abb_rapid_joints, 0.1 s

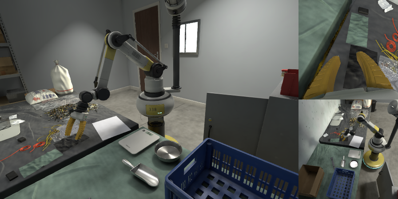R joints 52 53 156 7 60 -43, 463 -511 74, 39 -34 -86, -24 -94 26, 52. Torso joints 27. Camera 1204 13 565, -94 -5 -34, -3 100 -6
MoveAbsJ [52.0,52.7,156.1,6.7,59.6,-43.3], vmax, fine, tool0;
g_MoveTo 52.2;
Set_torso [27.3];

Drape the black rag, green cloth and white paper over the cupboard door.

MoveAbsJ [55.0,54.1,156.2,12.1,56.8,-40.8], vmax, fine, tool0;
g_MoveTo 48.3;
